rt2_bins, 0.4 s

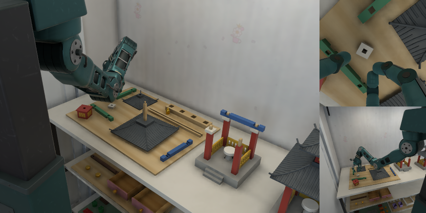R 578 169 88, 0 0 -100, 6 -100 0, 26, tips 0 -46 152, 8 4 153, -8 4 153. Base. Camera -465 -523 732, 79 36 -50, 42 -91 2

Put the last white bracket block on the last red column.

0 128 128 122 128 128 128 212 128 128 128 128 128 128 128 128 128 128 128 128
